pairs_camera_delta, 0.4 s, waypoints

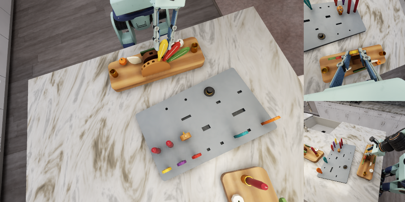R 40 -207 593, -5 74 67, -96 15 -24, 33. Camera 700, -17 -31 -94

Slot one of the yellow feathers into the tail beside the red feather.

position x=-1 y=+4 z=+9 rotation rx=-0.1 ry=+0.0 rz=-0.1 grip=-5
